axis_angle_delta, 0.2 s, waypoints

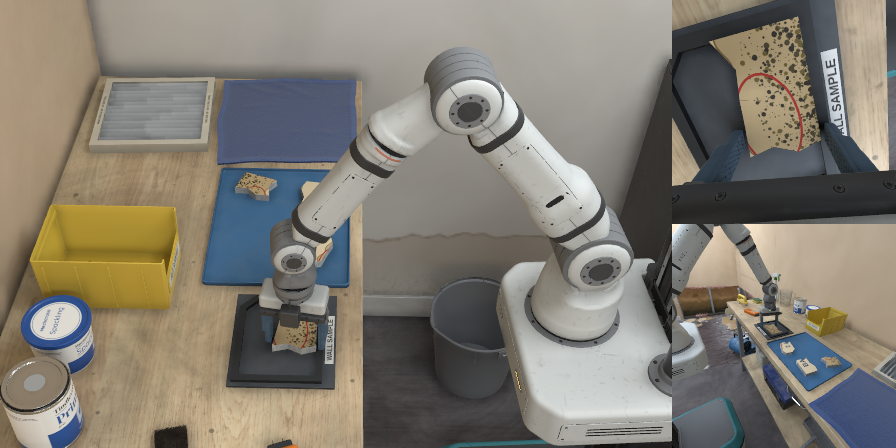R 548 16 30, 0 0 -100, -97 22 0, 82. Base. Camera 539 1018 1237, -4 -73 -68, -100 5 1

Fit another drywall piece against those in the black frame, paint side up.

position: 0.0 0.0 1.6
base: 0.0 0.0 0.0
